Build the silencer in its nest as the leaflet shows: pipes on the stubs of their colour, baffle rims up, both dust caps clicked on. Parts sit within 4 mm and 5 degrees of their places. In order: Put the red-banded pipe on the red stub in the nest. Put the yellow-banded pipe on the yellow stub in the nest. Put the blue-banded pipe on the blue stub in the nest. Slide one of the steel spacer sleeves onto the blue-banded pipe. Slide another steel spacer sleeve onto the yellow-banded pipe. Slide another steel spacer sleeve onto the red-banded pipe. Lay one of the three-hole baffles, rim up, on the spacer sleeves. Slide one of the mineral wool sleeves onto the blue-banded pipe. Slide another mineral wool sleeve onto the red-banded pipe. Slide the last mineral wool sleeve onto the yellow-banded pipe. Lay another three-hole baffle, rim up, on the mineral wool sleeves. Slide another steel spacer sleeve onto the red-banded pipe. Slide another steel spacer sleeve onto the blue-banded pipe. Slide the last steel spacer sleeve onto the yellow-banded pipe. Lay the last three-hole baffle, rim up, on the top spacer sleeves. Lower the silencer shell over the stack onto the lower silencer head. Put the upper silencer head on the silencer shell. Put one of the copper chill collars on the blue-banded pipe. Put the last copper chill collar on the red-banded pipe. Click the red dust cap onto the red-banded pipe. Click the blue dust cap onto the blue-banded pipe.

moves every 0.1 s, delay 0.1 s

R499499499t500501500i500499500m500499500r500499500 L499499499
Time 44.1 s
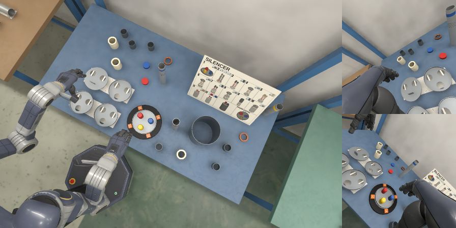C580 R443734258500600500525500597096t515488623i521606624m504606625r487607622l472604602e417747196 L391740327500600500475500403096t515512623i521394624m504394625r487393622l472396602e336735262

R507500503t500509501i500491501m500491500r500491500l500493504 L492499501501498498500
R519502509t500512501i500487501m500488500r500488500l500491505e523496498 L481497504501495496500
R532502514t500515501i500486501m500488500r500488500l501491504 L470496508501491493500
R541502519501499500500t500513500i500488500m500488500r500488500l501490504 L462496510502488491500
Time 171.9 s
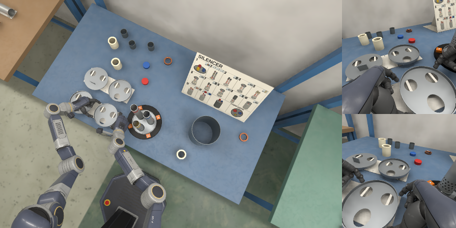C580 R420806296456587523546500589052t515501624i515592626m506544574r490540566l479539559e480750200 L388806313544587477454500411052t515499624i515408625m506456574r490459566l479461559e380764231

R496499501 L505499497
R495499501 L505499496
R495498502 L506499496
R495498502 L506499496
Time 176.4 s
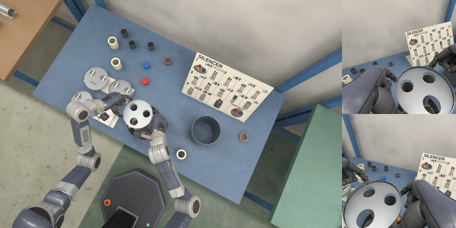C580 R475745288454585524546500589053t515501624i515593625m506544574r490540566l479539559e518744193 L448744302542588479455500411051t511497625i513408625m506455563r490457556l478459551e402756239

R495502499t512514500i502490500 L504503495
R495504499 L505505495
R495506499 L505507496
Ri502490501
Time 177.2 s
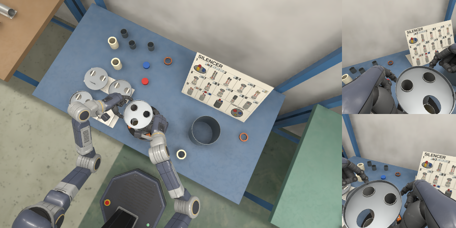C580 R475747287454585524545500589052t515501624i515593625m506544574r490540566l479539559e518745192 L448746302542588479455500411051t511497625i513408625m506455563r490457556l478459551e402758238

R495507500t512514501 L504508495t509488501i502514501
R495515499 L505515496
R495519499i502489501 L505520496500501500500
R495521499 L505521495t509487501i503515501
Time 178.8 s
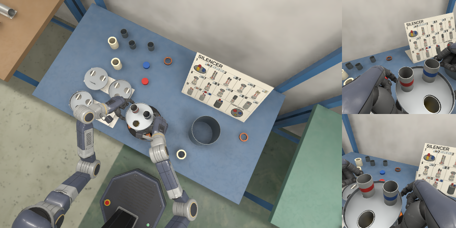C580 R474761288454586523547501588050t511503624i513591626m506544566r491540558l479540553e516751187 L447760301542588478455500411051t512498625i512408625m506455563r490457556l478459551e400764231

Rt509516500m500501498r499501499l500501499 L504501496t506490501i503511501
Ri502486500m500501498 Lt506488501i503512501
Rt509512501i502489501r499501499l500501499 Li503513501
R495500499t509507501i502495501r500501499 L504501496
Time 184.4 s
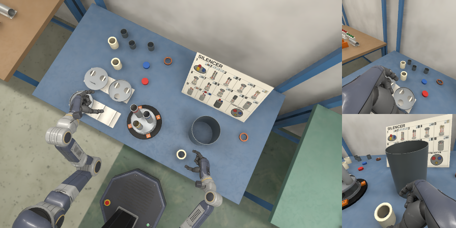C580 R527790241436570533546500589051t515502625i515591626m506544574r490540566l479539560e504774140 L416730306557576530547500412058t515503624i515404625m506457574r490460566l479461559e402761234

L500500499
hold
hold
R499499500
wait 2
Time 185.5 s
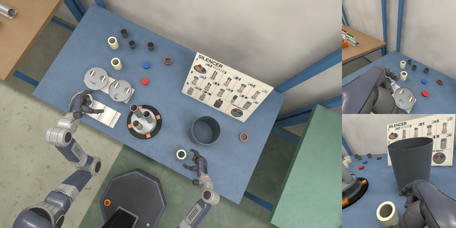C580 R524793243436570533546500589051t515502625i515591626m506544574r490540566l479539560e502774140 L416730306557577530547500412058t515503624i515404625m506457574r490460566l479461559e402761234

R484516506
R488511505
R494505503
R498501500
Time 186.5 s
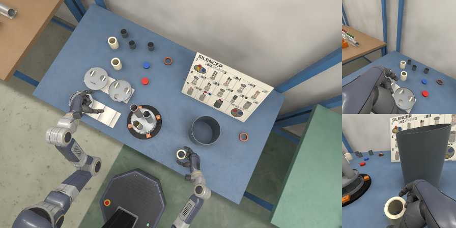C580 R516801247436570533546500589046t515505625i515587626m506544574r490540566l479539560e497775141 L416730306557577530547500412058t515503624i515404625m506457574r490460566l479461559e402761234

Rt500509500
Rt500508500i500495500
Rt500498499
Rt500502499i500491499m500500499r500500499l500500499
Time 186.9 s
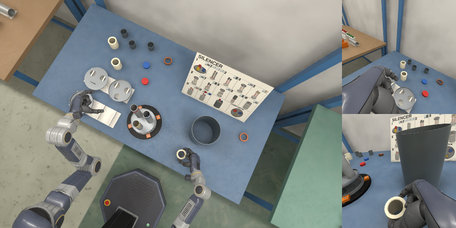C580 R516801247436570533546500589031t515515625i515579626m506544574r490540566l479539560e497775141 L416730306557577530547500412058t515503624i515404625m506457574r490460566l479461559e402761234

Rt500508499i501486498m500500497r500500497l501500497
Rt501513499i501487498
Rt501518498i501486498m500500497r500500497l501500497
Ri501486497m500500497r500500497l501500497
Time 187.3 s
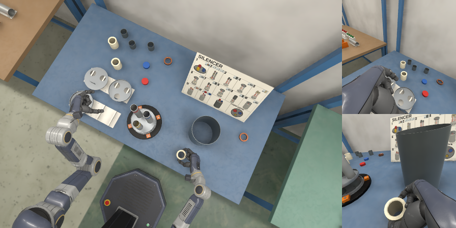C580 R516801247436570533546500589031t515513624i515575625m506544572r490540564l479539557e497775141 L416730306557577530547500412058t515503624i515404625m506457574r490460566l479461559e402761234

Ri502485497m500500497
Rm500500497r500500497l500500498
hold
R500497499t501516498m500500497r500501497l500501498
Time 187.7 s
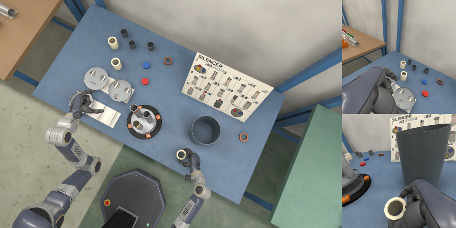C580 R516801247436570533546500589030t515514625i515575625m506544568r490540560l479539554e497775141 L416730306557577530547500412058t515503624i515404625m506457574r490460566l479461559e402761234

R499486500
R497473502m500500497r500501498l500501498e510497500
R490463509e516495503
R484457516e521494508
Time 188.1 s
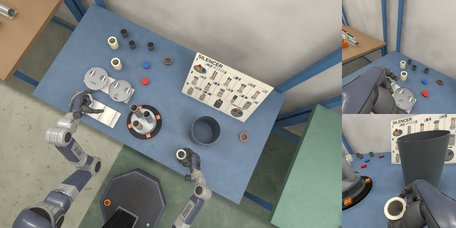C580 R516795247436570533546500589030t515514625i515575625m506544565r490541558l479540552e499775141 L416730306557577530547500412058t515503624i515404625m506457574r490460566l479461559e402761234

R479456521m500501499r499501499l500501499e525492513
R478456523e528490518
R477456523501500501500e528487522
R477456522r500502499
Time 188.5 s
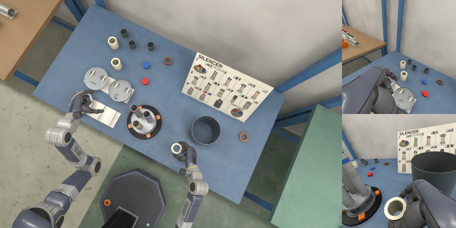C580 R508776256436570533546500589031t515514625i515575625m506544563r490542556l478541551e509771146 L416730306557577530547500412058t515503624i515404625m506457574r490460566l479461559e402761234

R478456522
R478456522
R478456522
R478456522
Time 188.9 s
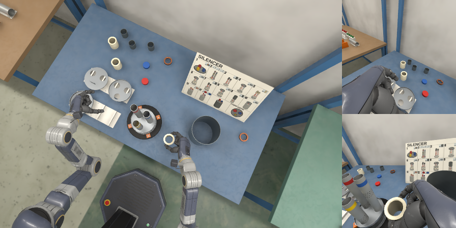C580 R498756267436569533546500589031t515514625i515575625m506545563r490543556l478541551e521763160 L416730306557577530547500412058t515503624i515404625m506457574r490460566l479461559e402761234

R477457523e515470539
R476458524
R473464526
R470471530
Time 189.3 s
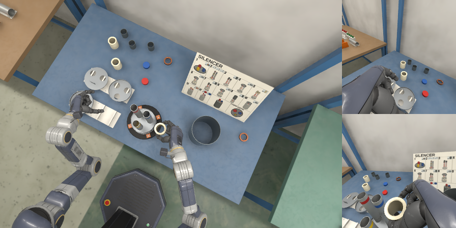C580 R488737278436569533546500589031t515514625i515575625m506545563r490543556l478541551e527750177 L416730306557577530547500412058t515503624i515404625m506457574r490460566l479461559e402761234

R469482532
R471492530
R480504520e490492515
R491511508
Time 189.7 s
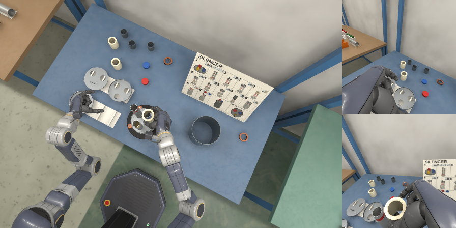C580 R474729292436569533546500589031t515514625i515575625m506545563r490543556l478541551e522740193 L416730306557577530547500412058t515503624i515404625m506457574r490460566l479461559e402761234

R499509501
hold
hold
hold
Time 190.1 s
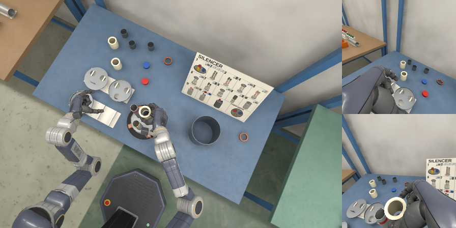C580 R472732295436569533546500589031t515514625i515575625m506545563r490543556l478541551e521741194 L416730306557577530547500412058t515503624i515404625m506457574r490460566l479461559e402761234

hold
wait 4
R500503499499500500500
R499507500
R499508500499500500500
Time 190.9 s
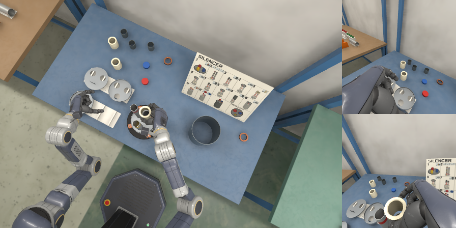C580 R472733295436569533546500589031t515514625i515575625m506545563r490543556l478541551e521741193 L416730306557577530547500412058t515503624i515404625m506457574r490460566l479461559e402761234

R500509499
R500516498
R500523498
R500528499
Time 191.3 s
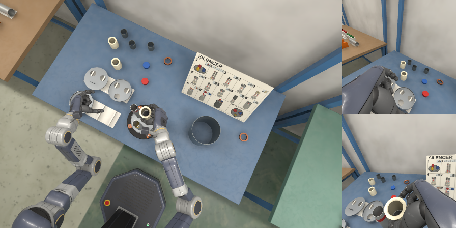C580 R472738295436570532546501589031t515514625i515575625m506545563r490543556l478541551e520743192 L416730306557577530547500412058t515503624i515404625m506457574r490460566l479461559e402761234

R500530499
R500531499e497512490
R501531499
R500531499
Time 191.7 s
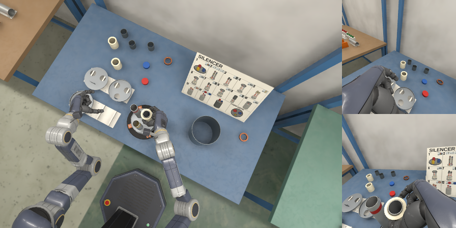C580 R472752295436570532546501589031t515514625i515575625m506545563r490543556l478541551e518750187 L416730306557577530547500412058t515503624i515404625m506457574r490460566l479461559e402761234

R500531498
R500531498
R500531499
R499531499e496507494
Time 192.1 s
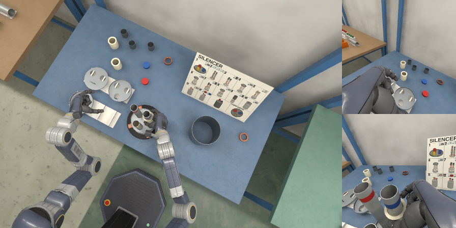C580 R472766295436570532546501589031t515514625i515575625m506545563r490543556l478541551e515755183 L416730306557577530547500412058t515503624i515404625m506457574r490460566l479461559e402761234

R499530499
R501528499
R500524499
R500518499
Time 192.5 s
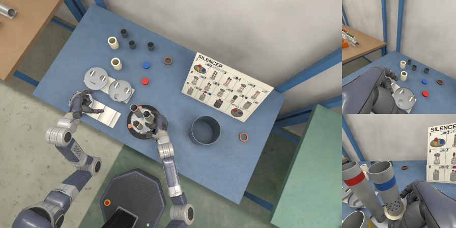C580 R472780295436570532546501589031t515514625i515575625m506545563r490543556l478541551e513759180 L416730306557577530547500412058t515503624i515404625m506457574r490460566l479461559e402761234

R500511499
R500505498
hold
hold
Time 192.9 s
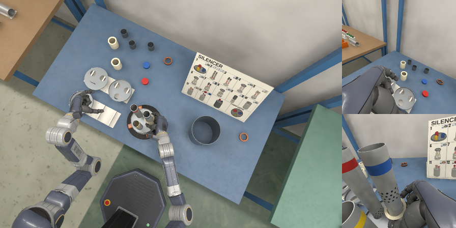C580 R472786295436570532546501589031t515514625i515575625m506545563r490543556l478541551e512760179 L416730306557577530547500412058t515503624i515404625m506457574r490460566l479461559e402761234

R500500499t502512498i501489498
Rt500504500i500496500
Rt500499500i500501500
Rt500498500i500502500
Rt500497500i500503500
Rt500496500i500504500
Rt500492500i500510500m500499505r500498504l500499503
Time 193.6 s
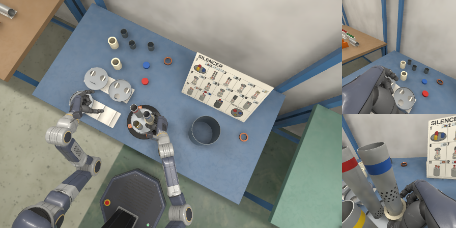C580 R472786295436570532546501589036t515511625i515578626m506545563r490543556l478541551e512760179 L416730306557577530547500412058t515503624i515404625m506457574r490460566l479461559e402761234

Rt500495500m500498507r500499503
Rm500498507r500498507l501498506
Rm500500506r500499504l501499503
Rm500501504r500500504l500500502
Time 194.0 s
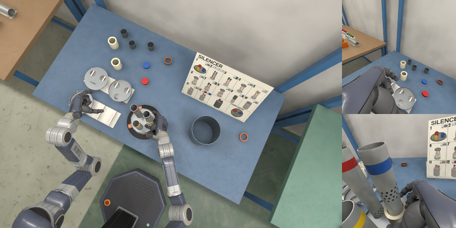C580 R472786295436570532546501589045t515505625i515587626m506542570r490541561l479539555e512760179 L416730306557577530547500412058t515503624i515404625m506457574r490460566l479461559e402761234

Rt500501500m500501503r500500502l500500502
Rr500500502
Rr500500502
Rr500500502l500500502
R502498498r500499501 L500501500t500496500i500504500
R510493494r500499501 L498511506500499500500t500495500
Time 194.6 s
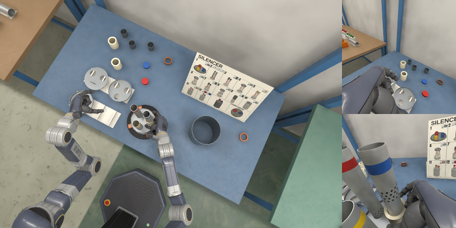C580 R472786295436570532546501589045t515506625i515587626m506543574r490541565l478539558e512760179 L416730306557577530547500412058t515503624i515404625m506457574r490460566l479461559e402761234

R520486489 L497523513501499499500t500499500i500503501
R526477486l501500500e515498489 L495534519501499498500t500494501i500507501m500500499r500500499
R527470485500500500500e517496490 L494541523501498498500t500499500i500501500m500500501r500500501
R526465484500502500500e514496491 L494542525502498498500m500500501r500500501
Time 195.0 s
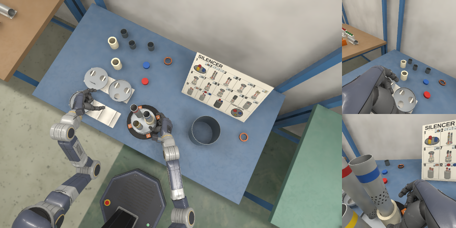C580 R480780291436570532546501589045t515506625i515587626m506543574r490540566l478539560e516760175 L415740312557576531548500412051t515499625i515409626m506457574r490460566l479461559e400765228

R526463482499505499500e512497491 L494540523502498498500
R530468477499509499500e509500487 L495532518501498499500i500498500
R534475473499512499500 L496522512501498499500i500499500
R536479471499514499500 L498510505
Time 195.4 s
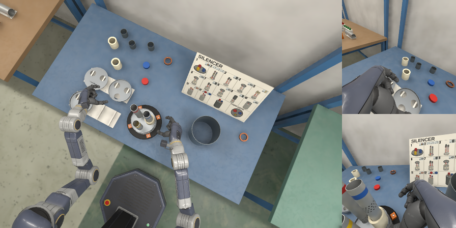C580 R492765283440571537553501585045t515506625i515587626m506543574r490540566l479539559e521760169 L413757323558574533550500413050t515498625i515409625m506457575r490460566l479460559e397769221

R537480470499514499500 L500503500
R537480470499514500500
R536480471498514500500e506500487
R536480471498514499500e508498489
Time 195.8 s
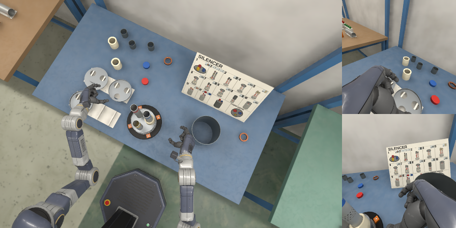C580 R509756271450572548570501571045t515506625i515587626m506543574r490540566l479539559e521763161 L412760324559573535551500414051t515498625i515408625m506457575r490460566l479460559e397770220

R537480471498514499500e507498490
R537480471499514499500e507497491
R537480471499514499500
R536480471498514499500
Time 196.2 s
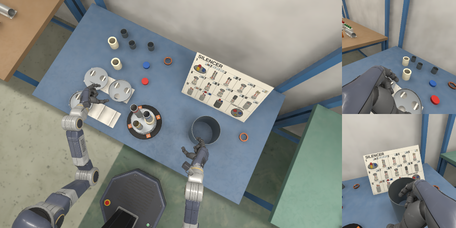C580 R526747258462573557584502554045t515506625i515587626m506543574r490540566l479539559e523763156 L413760324559573535551500414051t515498625i515408625m506457575r490460566l479460559e397770220

R536479471498514499500
R536479471499514499500
R536480472499514499500e514490494
R534481473499513499500e516488494
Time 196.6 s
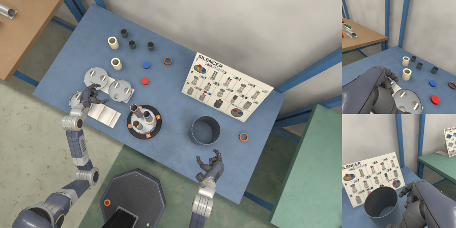C580 R543739246476575562594501535045t515506625i515587626m506543574r490540566l479539559e527760153 L413760324559573535551500414051t515498625i515408625m506457575r490460566l479460559e397770220

R531482475499512499500
R524486480499510499500
R517490486499507499500
R508495493
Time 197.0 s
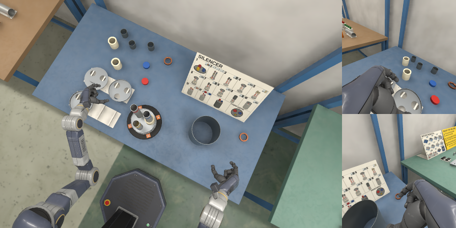C580 R557731235488576564599501517045t515506625i515587626m506543574r490540566l479539559e533756151 L413760324559573535551500414051t515498625i515408625m506457575r490460566l479460559e397770220

R502498497500501500500
R499499499
hold
hold
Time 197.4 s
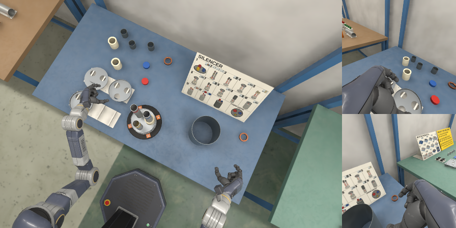C580 R559730233491576564599501514045t515506625i515587626m506543574r490540566l479539559e534755151 L413760324559573535551500414051t515498625i515408625m506457575r490460566l479460559e397770220

hold
L499499500
R498499500 L498499500
hold
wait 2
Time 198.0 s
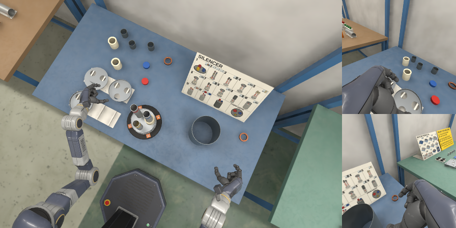C580 R559730234491576564599500514045t515506625i515587626m506543574r490540566l479539559e534755151 L412760324559573535551500414051t515498625i515408625m506457575r490460566l479460559e397770221

B503502500
B513509500
R499500501 B525518499
B536525499
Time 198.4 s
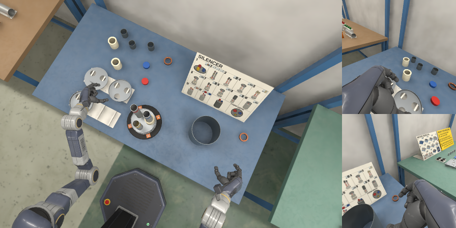C580 R559730235490576565599500514045t515506625i515587626m506543574r490540566l479539559e533755154 L412759326558573535551500414051t515498625i515408625m506457575r490460566l479460559e397770223

B542529499
B543530499
B539527499
B531521499
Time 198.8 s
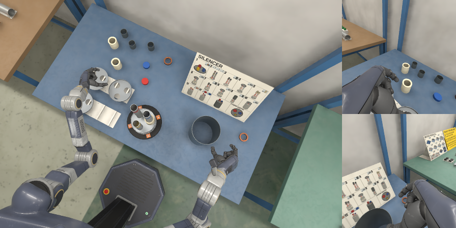C580 R556730258491576564599500514045t515506625i515587626m506543574r490540566l479539559e530755175 L409760349559573534551499414051t515498625i515408625m506457575r490460566l479460559e394770245

B519513499
hold
R501499494500500500500
hold
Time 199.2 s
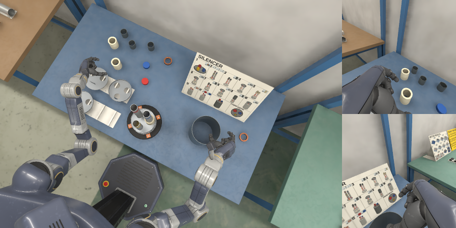C580 R554730269491576564599500514045t515506625i515587626m506543574r490540566l479539559e529755185 L408760360559573534550500414051t515498625i515408625m506457575r490460566l479460559e393770256

R501500500
hold
hold
hold
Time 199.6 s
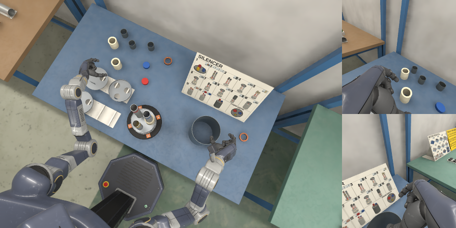C580 R555730267491577564599500514045t515506625i515587626m506543574r490540566l479539559e529755185 L409760359559573534551500414051t515498625i515408625m506457575r490460566l479460559e393770255

hold
hold
hold
L502512505
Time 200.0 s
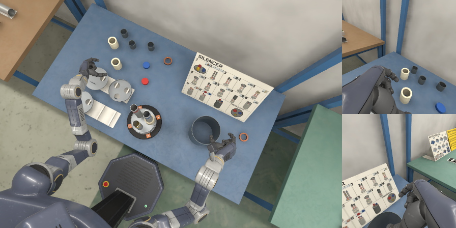C580 R555730267491577564599500514045t515506625i515587626m506543574r490540566l479539559e529755185 L409759359559573534551500414051t515498625i515408625m506457575r490460566l479460559e393770255

L503526511501499499500
L500536518501499498500
L495540523501499498500
L493542525502498498500
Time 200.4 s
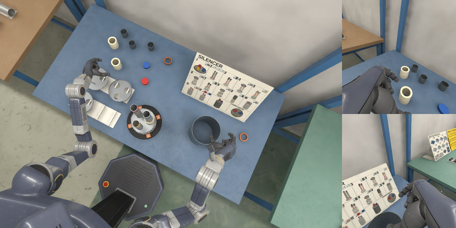C580 R555730268491577564599500514045t515506625i515587626m506543574r490540566l479539559e529755185 L410770364560572535551500414051t515498625i515408625m506457575r490460566l479460559e392771254

L493540523502497498500
L494531518
L496521513501499499500
L497511506501499499500
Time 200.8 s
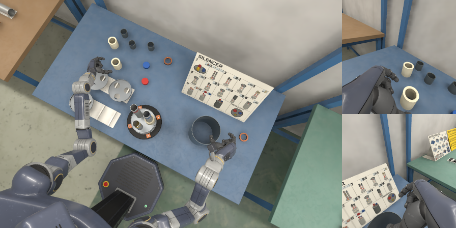C580 R555730268491577564599500514045t515506625i515587626m506543574r490540566l479539559e529755185 L407787374561570538553500415051t515498625i515408625m506457575r490460566l479460559e392770256

hold
hold
hold
L507507505
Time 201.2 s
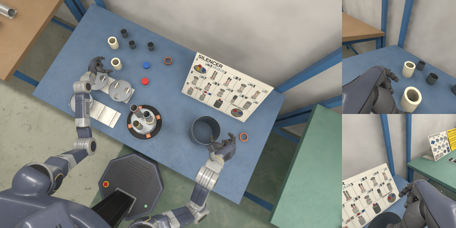C580 R555730267491577564599500514045t515506625i515587626m506543574r490540566l479539559e529755185 L407790376561569539554500416051t515498625i515408625m506457575r490460566l479460559e391770256

L514516511
L516519513
L515519511
L513515509
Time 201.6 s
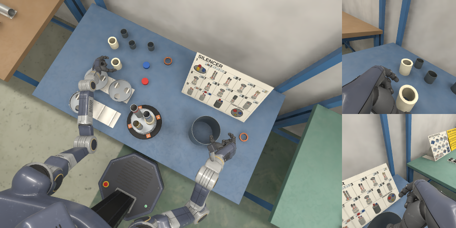C580 R555730268491577564599500514045t515506625i515587626m506543574r490540566l479539559e529755185 L412796380561570538554500416051t515498625i515408625m506457575r490460566l479460559e393768260

L509510506
L504505502
L501501500
hold
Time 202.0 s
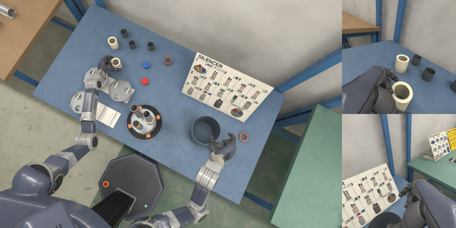C580 R555730268491577564599500514045t515506625i515587626m506543574r490540566l479539559e529755185 L416801383561569538554500416051t515498625i515408625m506457575r490460566l479460559e394766262

hold
Lt500497500i500505500
Lt500489500i500512500
Lt500489500i500512500
Lt500490500i500512500
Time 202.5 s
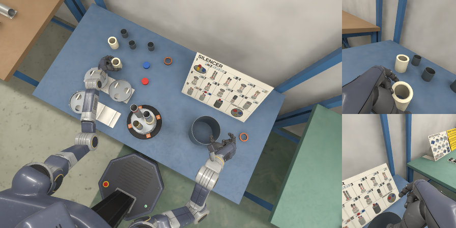C580 R555730268491577564599500514045t515506625i515587626m506543574r490540566l479539559e529755185 L416801383561569539554500416044t515495625i515414625m506457575r490460566l479460559e395766262

Lt500491500i500505500
Lt500502500i500501500
Lt501497499i501505499m500500499r500499499
Lt501491499i501512499m500500497r500500497l500500497
